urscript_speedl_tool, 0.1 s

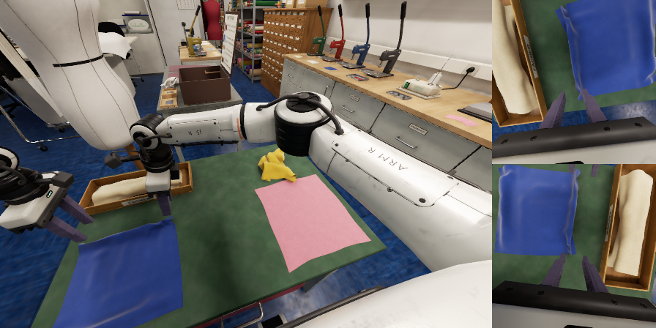R -245 441 286, -18 98 -6, -29 0 96, 42. L -458 448 213, 0 100 0, 29 0 -96, 42. Base. Head -17 43. Camera 1298, 0 68 73, 100 0 0

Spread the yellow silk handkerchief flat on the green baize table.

speedl(in_tool([-0.159, 0.039, -0.134, 0.03, -0.14, 0.00]), a=5) # right
rq_move(171) # right
speedl(in_tool([0.048, 0.005, -0.070, 0.00, 0.00, 0.00]), a=5) # left
rq_move(171) # left
set_base([0.000, 0.000, 0.00])
set_head([0.00, 0.00])
